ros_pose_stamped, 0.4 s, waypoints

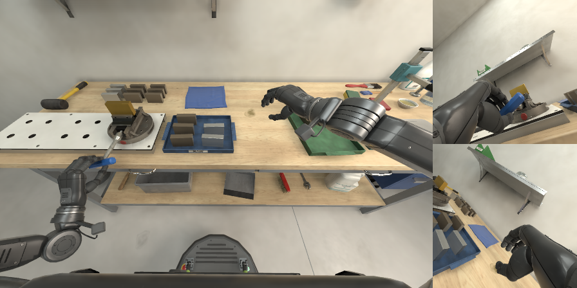R 484 -171 173, 53 26 -81, 69 43 58, 31, tips 15 24 124, 21 70 125, 5 69 125, -13 70 122, -27 72 109. L 345 390 52, 94 -6 -34, -34 -15 -93, 16, tips 18 -32 124, 20 -64 125, 4 -62 125, -12 -61 121, -28 -61 109. Camera 83 1 464, 65 0 -76, 1 -100 0
right_pose: {position: {x: 0.4841, y: -0.1714, z: 0.1727}, orientation: {x: 0.471, y: 0.827, z: 0.253, w: 0.174}}
right_gripper: {position: 0.0309}
right_thumb: {thumb_x: 0.0149, thumb_y: 0.0236, thumb_z: 0.1240}
right_index: {index_x: 0.0212, index_y: 0.0696, index_z: 0.1250}
right_middle: {middle_x: 0.0045, middle_y: 0.0694, middle_z: 0.1252}
right_ring: {ring_x: -0.0127, ring_y: 0.0703, ring_z: 0.1221}
right_little: {little_x: -0.0272, little_y: 0.0723, little_z: 0.1095}
left_pose: {position: {x: 0.3450, y: 0.3897, z: 0.0518}, orientation: {x: -0.610, y: 0.544, z: -0.452, w: 0.357}}
left_gripper: {position: 0.0160}
left_thumb: {thumb_x: 0.0179, thumb_y: -0.0322, thumb_z: 0.1235}
left_index: {index_x: 0.0199, index_y: -0.0641, index_z: 0.1253}
left_middle: {middle_x: 0.0035, middle_y: -0.0625, middle_z: 0.1247}
left_ring: {ring_x: -0.0122, ring_y: -0.0608, ring_z: 0.1210}
left_little: {little_x: -0.0276, little_y: -0.0613, little_z: 0.1088}

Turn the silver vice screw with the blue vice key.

right_pose: {position: {x: 0.4841, y: -0.1713, z: 0.1727}, orientation: {x: 0.471, y: 0.827, z: 0.253, w: 0.173}}
right_thumb: {thumb_x: 0.0150, thumb_y: 0.0236, thumb_z: 0.1240}
right_index: {index_x: 0.0213, index_y: 0.0697, index_z: 0.1250}
right_middle: {middle_x: 0.0046, middle_y: 0.0693, middle_z: 0.1253}
right_little: {little_x: -0.0272, little_y: 0.0730, little_z: 0.1094}
left_pose: {position: {x: 0.3455, y: 0.3895, z: 0.0507}, orientation: {x: -0.416, y: 0.679, z: -0.196, w: 0.572}}
left_gripper: {position: 0.0013}
left_thumb: {thumb_x: 0.0158, thumb_y: -0.0572, thumb_z: 0.1136}
left_index: {index_x: 0.0199, index_y: -0.0465, index_z: 0.1196}
left_middle: {middle_x: 0.0040, middle_y: -0.0567, middle_z: 0.1225}
left_ring: {ring_x: -0.0123, ring_y: -0.0589, ring_z: 0.1202}
left_little: {little_x: -0.0277, little_y: -0.0615, little_z: 0.1087}
